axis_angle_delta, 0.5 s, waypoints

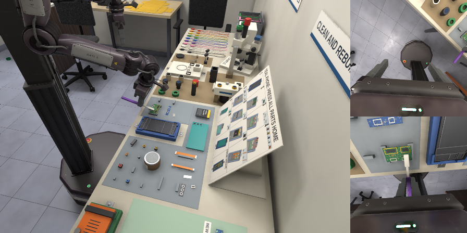R 289 -174 47, -23 15 -96, -53 -85 -1, 12. L 267 149 237, 0 0 -100, 0 -100 0, 110. Base. Camera 200 -932 652, 24 70 -68, 95 -30 2

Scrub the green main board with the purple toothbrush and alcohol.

right position: 1.2 1.6 -0.1; rotation: -0.17 0.70 0.69 0.2; gripper: 0.0
left position: 0.2 0.1 -0.1
base: 0.0 0.0 0.0
